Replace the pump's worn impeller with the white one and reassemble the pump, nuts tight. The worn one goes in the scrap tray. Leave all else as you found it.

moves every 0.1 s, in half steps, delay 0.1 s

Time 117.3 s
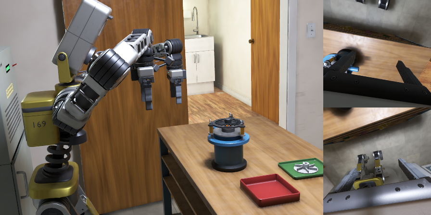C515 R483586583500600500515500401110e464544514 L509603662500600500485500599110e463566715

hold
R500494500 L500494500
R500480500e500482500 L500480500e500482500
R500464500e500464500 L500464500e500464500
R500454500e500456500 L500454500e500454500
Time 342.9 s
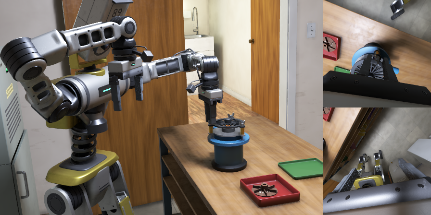C515 R472574539500600500455500411110e417532493 L539616621500600500469500595030e526568692

L487434504
L476408511e494464501
L470396514e492458501
L468398513e492458497
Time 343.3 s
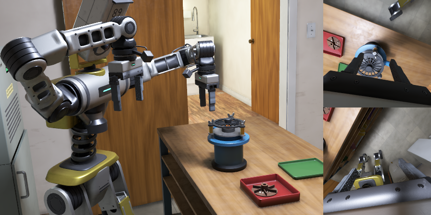C515 R472574539500600500455500411110e417532493 L536600623500600500469500595070e525564692

L476420511
L485448506
L493478503
hold
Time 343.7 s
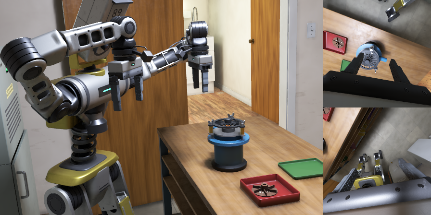C515 R472574539500600500455500411110e417532493 L531585625500600500469500595070e524557692

L500500500
hold
hold
hold
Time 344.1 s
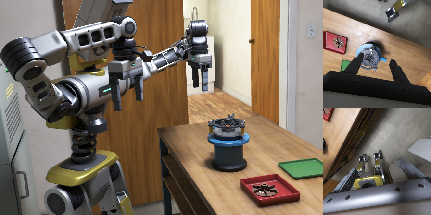C515 R472574539500600500455500411110e417532493 L531585625500600500469500595070e524557692

hold
hold
hold
hold
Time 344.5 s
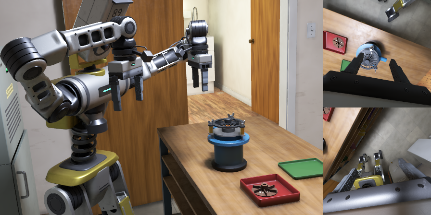C515 R472574539500600500455500411110e417532493 L531585625500600500469500595070e524557692

done
